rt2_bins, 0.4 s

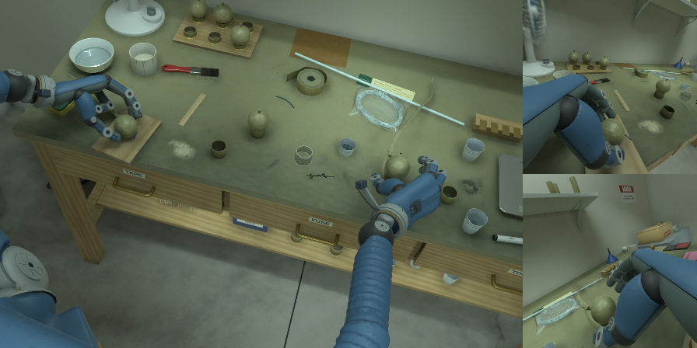R 1019 202 86, 42 71 -56, 91 -33 25, 105, tips 26 10 198, 42 141 200, 11 140 200, -18 64 106. L 423 739 55, 41 -53 -74, -83 -55 -7, 68, tips 28 -25 198, 42 -118 200, 11 -119 200, -19 -69 90. Camera 180 -322 1246, 34 48 -80, 86 -50 7

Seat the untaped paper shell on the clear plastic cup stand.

0 135 139 120 128 128 128 103 128 132 128 128 123 128 128 123 128 128 128 128 118 140 146 128 128 128 72 127 140 128 128 112 128 128 112 128 128 131 138
